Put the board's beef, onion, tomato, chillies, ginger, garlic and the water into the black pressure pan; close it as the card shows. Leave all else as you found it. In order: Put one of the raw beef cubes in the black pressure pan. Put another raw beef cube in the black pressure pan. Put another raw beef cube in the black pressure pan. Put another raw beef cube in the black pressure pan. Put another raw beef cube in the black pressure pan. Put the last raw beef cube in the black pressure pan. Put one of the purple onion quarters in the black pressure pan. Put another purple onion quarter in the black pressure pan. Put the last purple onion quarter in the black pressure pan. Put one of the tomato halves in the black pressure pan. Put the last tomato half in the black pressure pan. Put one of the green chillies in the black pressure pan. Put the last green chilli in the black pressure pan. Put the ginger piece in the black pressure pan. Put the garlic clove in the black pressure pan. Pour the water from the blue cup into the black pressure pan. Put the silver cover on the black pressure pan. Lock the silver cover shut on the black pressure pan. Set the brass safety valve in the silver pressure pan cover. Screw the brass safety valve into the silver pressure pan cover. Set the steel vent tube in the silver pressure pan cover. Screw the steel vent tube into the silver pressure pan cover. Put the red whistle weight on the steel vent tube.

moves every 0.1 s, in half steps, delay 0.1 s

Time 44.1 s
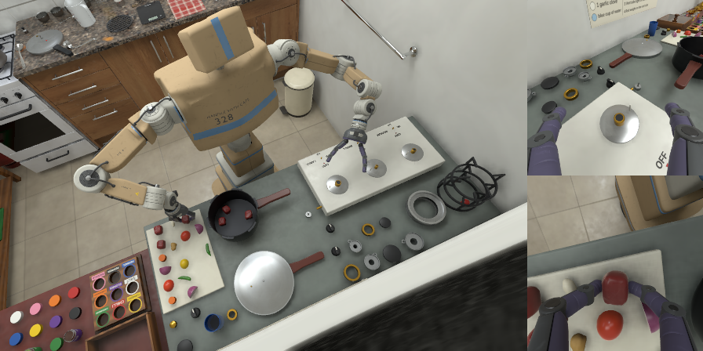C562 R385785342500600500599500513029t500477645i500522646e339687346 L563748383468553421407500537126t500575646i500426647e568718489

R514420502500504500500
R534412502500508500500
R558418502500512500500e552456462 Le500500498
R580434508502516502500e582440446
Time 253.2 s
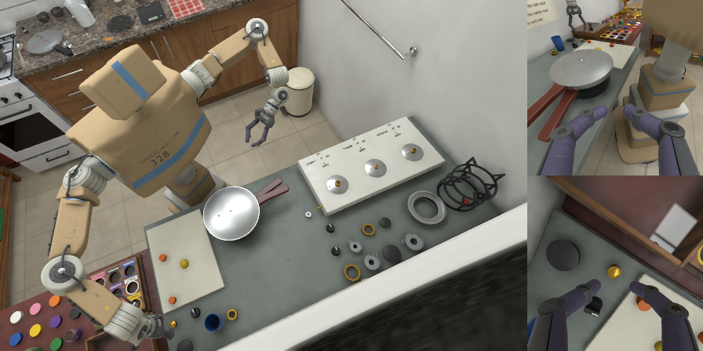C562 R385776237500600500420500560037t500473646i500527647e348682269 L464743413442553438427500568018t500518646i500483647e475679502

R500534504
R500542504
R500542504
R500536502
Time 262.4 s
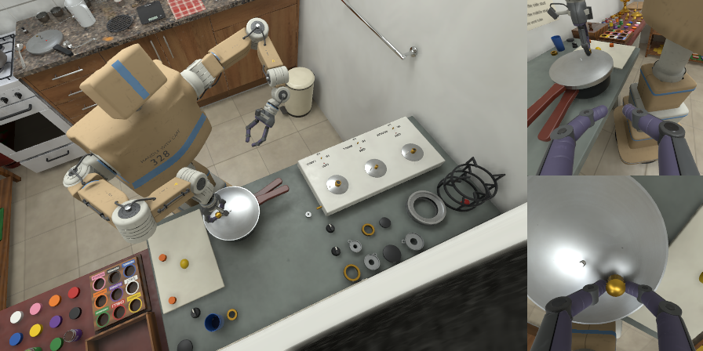C562 R429761337500600500426500433019t500482646i500518646e396669301 L464743413442553438427500568018t500518646i500483647e475678502

R498500496500608500500e502498504
R496498496500608500500
R496498496498610500500e502504502
R496498496500612500500e502498504
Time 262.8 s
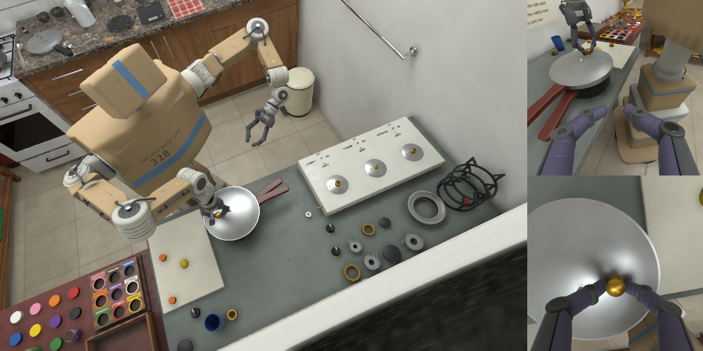C562 R429761337501600500400501507019t500483646i500518646e396669301 L464743413442553438427500568018t500518646i500483647e475678502

R494498496500610500500
R494498496500612500500e502494506
R494498498500608500500
R494498498500610500500e502504502
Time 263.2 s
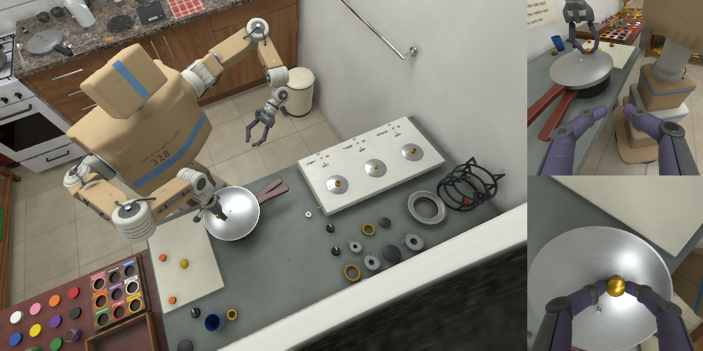C562 R429761337501600500437501577019t500483646i500518646e396669301 L464743413442553438427500568018t500518646i500483647e475678502

R494498498500610502500e502498502
R494498498500610502500
R494498500500608500500e502500502
R494498500502610500500e500496502
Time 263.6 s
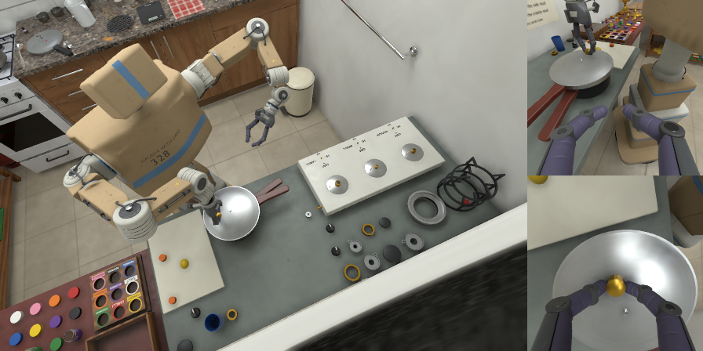C562 R429761337501600499512501599019t500483646i500518646e396669301 L464743413442553438427500568018t500518646i500483647e475678502

R494498500502608500500
R494498500500608500500e502498504
R494498502500610500500
R496498502502608500500e502506502
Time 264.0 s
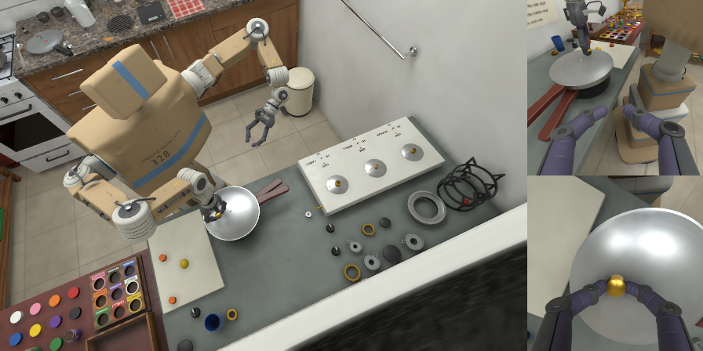C562 R429762337500600499581500559019t500483646i500518646e396669301 L464743413442553438427500568018t500518646i500483647e475678502

R496498502502608498500e500496502
R496498502500600498500t500510496i500487495
R498498502500564500500t500503499i500495499
Rt500499500i500501500
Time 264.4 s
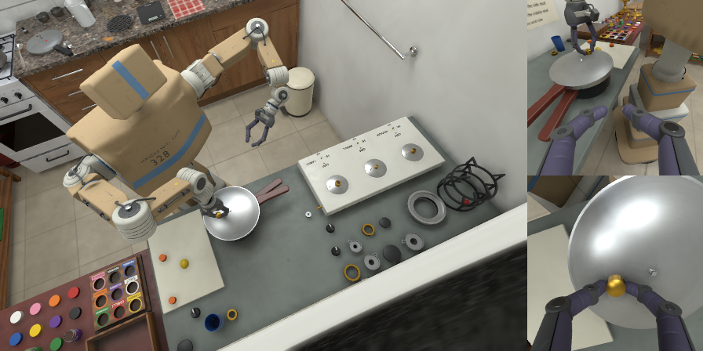C562 R429762337500600499600500496019t500482646i500518646e396669301 L464743413442553438427500568018t500518646i500483647e475679502

Rt500497500i500503500
Rt500497500i500503500
hold
Rt500498500
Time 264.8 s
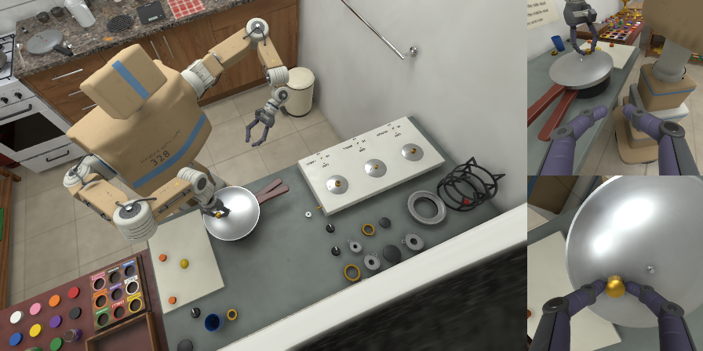C562 R429762337500600499600500495026t500479646i500521646e396669301 L464743414442553438427500568018t500518646i500483647e475678502

Rt500498500i500501500
hold
Ri500501500
hold
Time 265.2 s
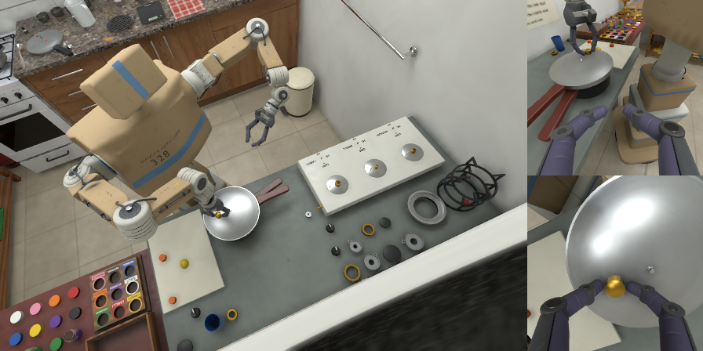C562 R429762337500600499600500495028t500477646i500522646e396669301 L464743413442553438427500568018t500518646i500483647e475678502

hold
R496498500500458500500
R496498500500414500500
R496498500500396500500e500480508
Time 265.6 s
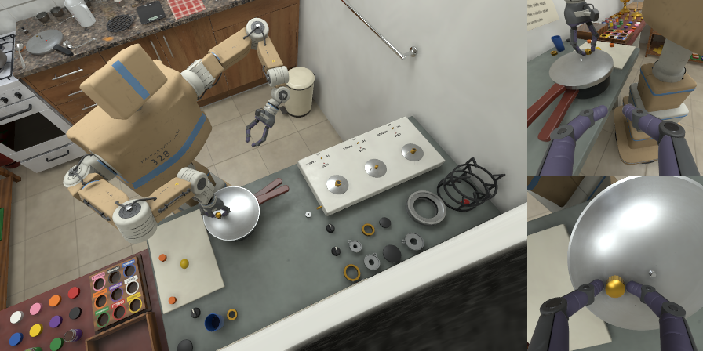C562 R429762337500600499597500526029t500477646i500522646e396668302 L464743413442553438427500568018t500518646i500483647e475678502

R498496500500398500500
R498496498500398500500
R496498498500398500500e500480510
R496498500500396500500
